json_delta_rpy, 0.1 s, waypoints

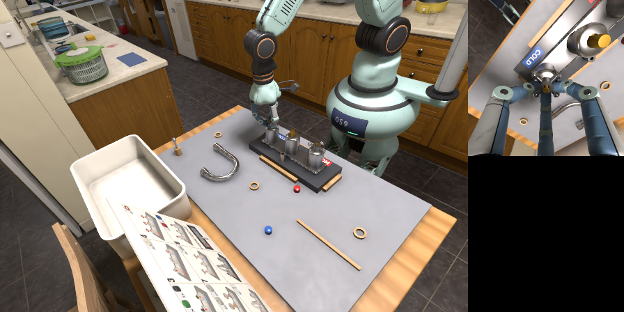R 410 -107 985, -4 4 -100, 96 27 -3, 14, tips 0 -19 146, 17 11 146, -5 3 146. Base. Camera 896 406 1472, -41 -63 -66, -77 62 -12

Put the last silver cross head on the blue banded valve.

{"arm": {"position": {"x": 0.0, "y": 0.0, "z": 2.6}, "rotation": {"roll": -0.1, "pitch": 0.0, "yaw": 0.6}, "grip": 0.14, "thumb": {"thumb_x": 0.0, "thumb_y": -4.0, "thumb_z": 0.0}, "index": {"index_x": 3.5, "index_y": 1.5, "index_z": 0.0}, "middle": {"middle_x": -3.5, "middle_y": 2.5, "middle_z": 0.0}}, "base": {"forward": 0.3, "left": 0.1, "turn_left": 0.0}}
